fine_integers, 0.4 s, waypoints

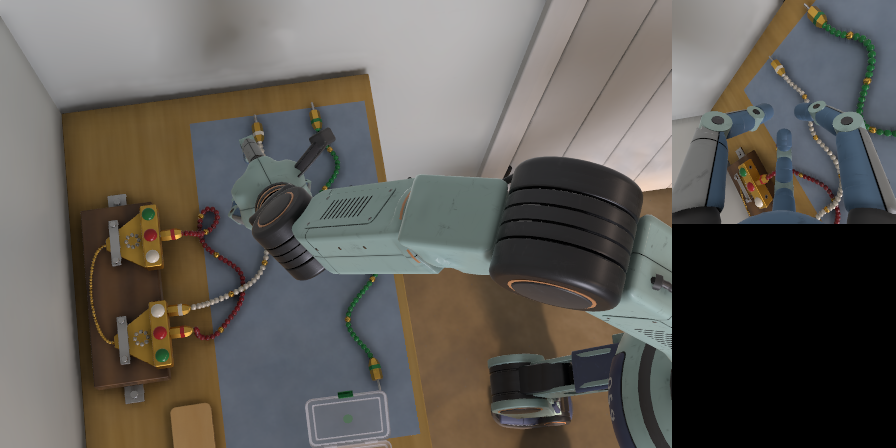R 474 -330 65, 18 -57 -80, -26 76 -60, 26, tips 0 -21 146, 19 10 146, -18 11 146. Base. Camera 429 124 1299, -4 -29 -96, -99 10 1
47402,-33005,6510,-4628,28633,-9520,2646,0,-2137,14634,1856,1042,14644,-1812,1068,14637,0,0,0

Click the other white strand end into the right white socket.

46837,-37138,4234,-1133,28128,-13065,2659,0,-2141,14631,1869,1042,14692,-1800,1072,14642,-9,0,-1
